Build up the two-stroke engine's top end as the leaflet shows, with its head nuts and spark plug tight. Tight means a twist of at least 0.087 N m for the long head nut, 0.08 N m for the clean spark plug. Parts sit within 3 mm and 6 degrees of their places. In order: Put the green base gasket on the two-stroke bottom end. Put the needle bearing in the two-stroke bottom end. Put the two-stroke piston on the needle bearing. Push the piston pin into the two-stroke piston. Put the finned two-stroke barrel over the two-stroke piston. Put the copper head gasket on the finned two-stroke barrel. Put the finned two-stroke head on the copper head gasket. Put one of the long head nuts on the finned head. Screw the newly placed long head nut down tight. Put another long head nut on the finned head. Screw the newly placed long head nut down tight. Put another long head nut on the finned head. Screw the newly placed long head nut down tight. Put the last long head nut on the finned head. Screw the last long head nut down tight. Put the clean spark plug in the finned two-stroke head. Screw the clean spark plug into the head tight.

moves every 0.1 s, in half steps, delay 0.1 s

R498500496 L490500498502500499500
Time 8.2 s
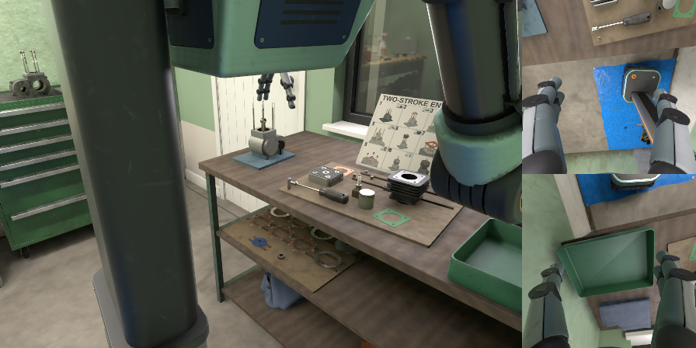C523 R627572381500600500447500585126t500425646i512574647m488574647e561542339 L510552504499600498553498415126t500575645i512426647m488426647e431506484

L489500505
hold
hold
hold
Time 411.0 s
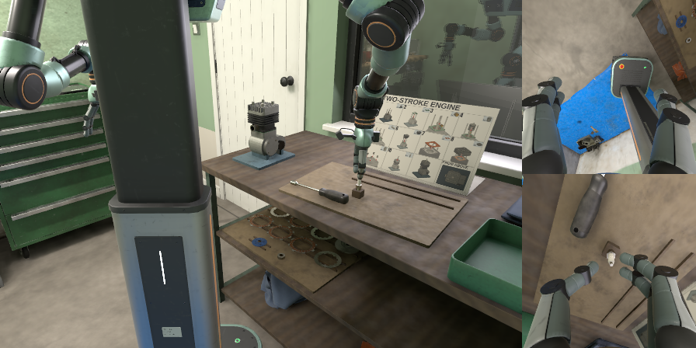C523 R576611508500600500520500598030t500476646i512523647m488523647e566501442 L380576518500600500600500498126t500575645i512426647m488426647e365530435

R505520496502504499500
R505544496502508499500
R500552497
R498542497
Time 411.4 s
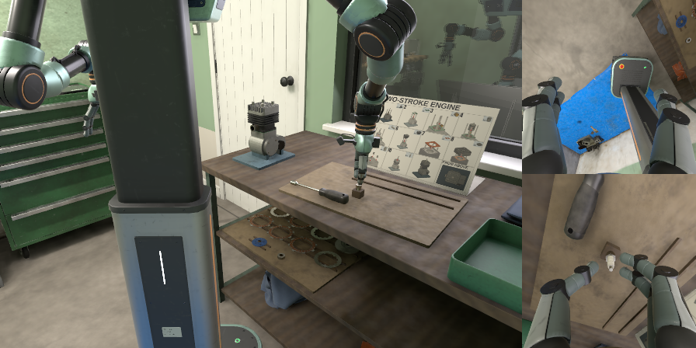C523 R577618508500600500524500597030t500476646i512523647m488523647e560509442 L380576518500600500600500498126t500575645i512426647m488426647e365530435

R499528496
R499518496
hold
hold
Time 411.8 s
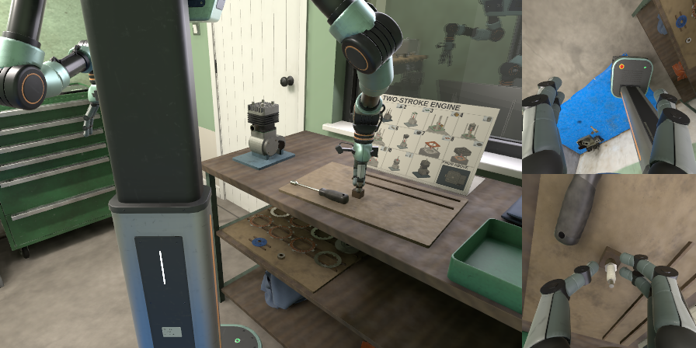C523 R577623508500600500524500597030t500476646i512523647m488523647e557513444 L380576518500600500600500498126t500575645i512426647m488426647e365530435

hold
Rt500505500i500496500m500496500
Ri500495500m500495500
Rt500505500i500495500m500495500
Rt500505500i500495500m500495500
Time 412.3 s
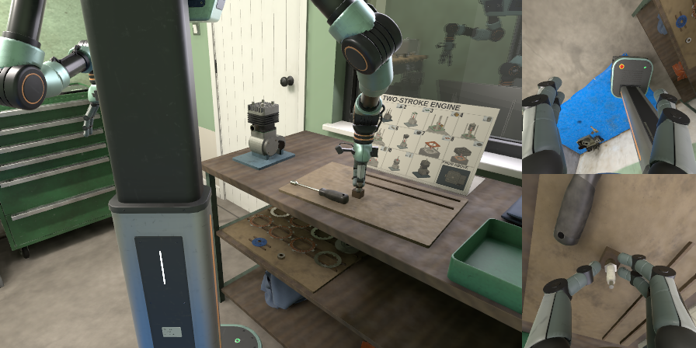C523 R577623508500600500524500597021t500481646i512519647m488519647e556513444 L380576518500600500600500498126t500575645i512426647m488426647e365530435

Rt500505500i500495500m500495500
Rt500505500i500495500m500495500
Rt500505500i500495500m500495500
Rt500505500i500495500m500495500
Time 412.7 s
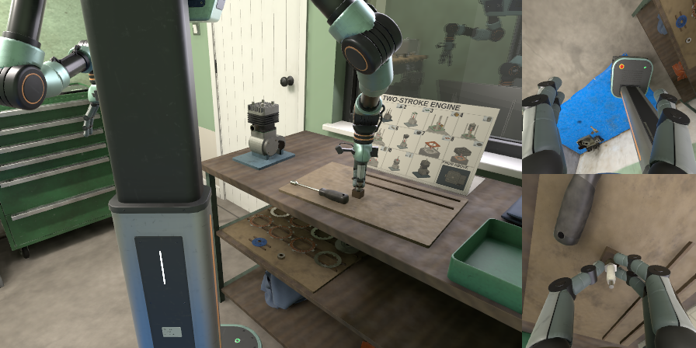C523 R577623508500600500524500597010t500486646i512514647m488513647e556513444 L380576518500600500600500498126t500575645i512426647m488426647e365530435

Rt500500499i500495500m500495500
Ri500494500m500500499
Rt500500499i500493499m500500499
Rt500505499i500498499m500497499
Rt500509497i500496497m500494498
